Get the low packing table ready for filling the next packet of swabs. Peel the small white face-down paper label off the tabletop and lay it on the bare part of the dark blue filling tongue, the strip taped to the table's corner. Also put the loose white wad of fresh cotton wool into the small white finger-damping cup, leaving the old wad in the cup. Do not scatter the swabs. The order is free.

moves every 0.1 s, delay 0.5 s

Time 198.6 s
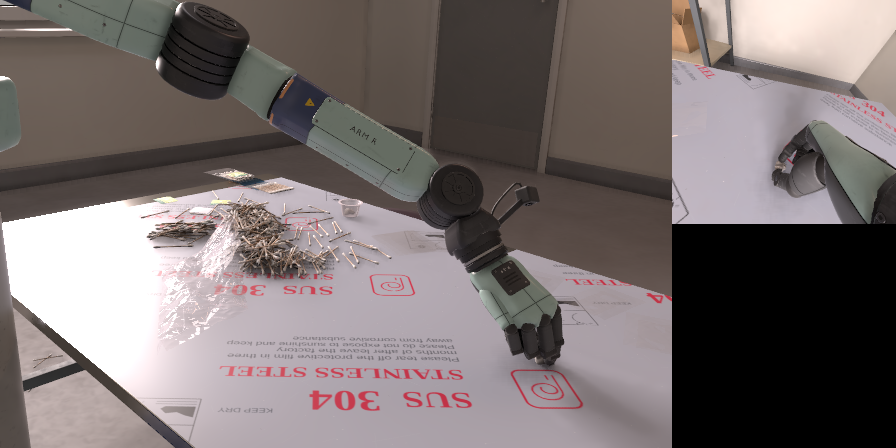C518 R568605448533593515540500408004t515532625i516560626m506543574r490540566l479539559e454515483

R494488510m500500497r500500497l501501498e496491520
Rt501508498i501492497m500500497l501500498e497499510
Rm500500497r500500497l500500498
Rm500500497r500500497l500500498
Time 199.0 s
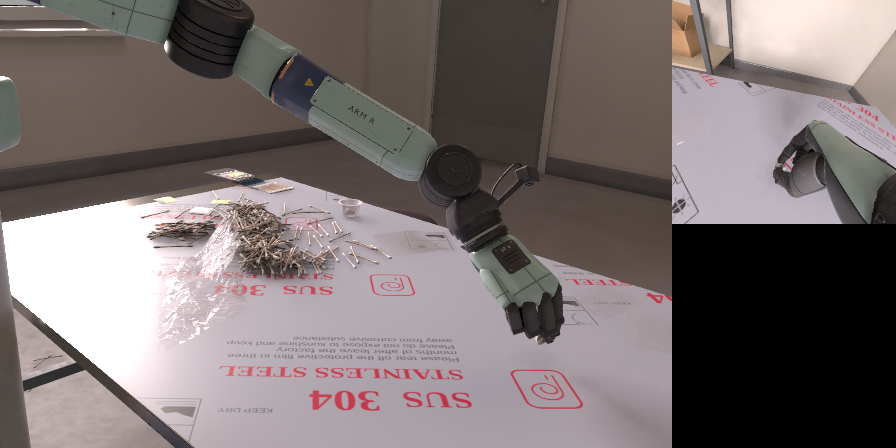C518 R567596450533593515540500408000t515537623i517554624m506544572r490540564l479539558e455505496

Rt501509497i501492497m500500497l500500498
R499499501t501508498m500500497r500501498l500501498
R497498508500499500500t501507498i501493498m500500497r500501498
R493497518500497500500i501494498m500501498l500501499
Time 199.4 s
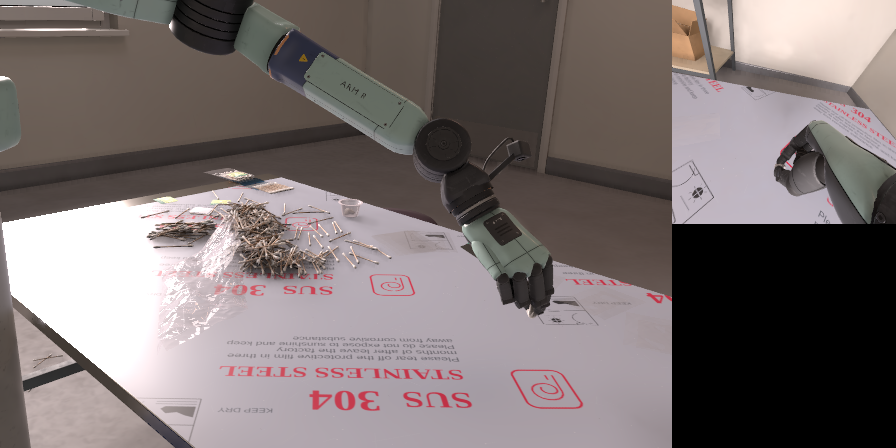C518 R565591453533593515540500408000t515538623i517553624m506544569r490540561l479540555e454503501

R488495533500493500500t501506498i501495498m500501498r499501499l500501499
R482493545499491500500t501504499i501496499m500501500r499502500l500501500
R478492556500489500500t501502499i500497499m500500502r500501501l500500501
R476493561500488500500t501501500i500498500m500499503r500500502l501499502
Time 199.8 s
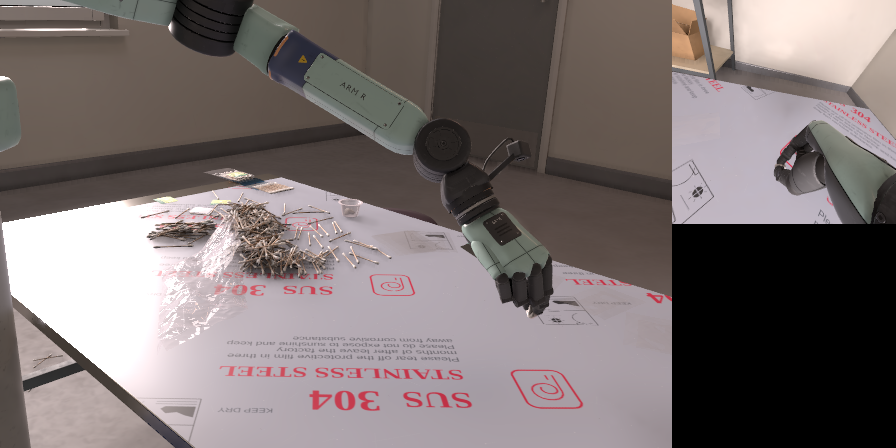C518 R565591453533593515540500408000t515538624i517553624m507544565r490540558l479540552e454503502

R475493562500487500500i500498500m500499504r500499503l501499503
R475493563499487501500t500501500i500499500m500499504r500499503l501499503
R475494563499487501500m500500504r500500503l500499503
R476495563500487501500r500500503
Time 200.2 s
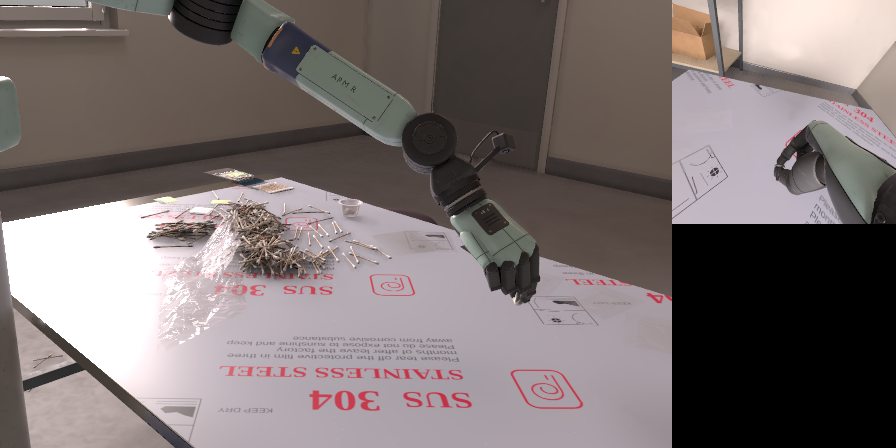C518 R561589465532593517547500412000t515538624i517554625m507545564r490542557l478542552e450496513

R476495563500487500500m500500502l500500502
R476496563500487500500m500500502
R475496564500487500500r500500501
R476497563500487500500
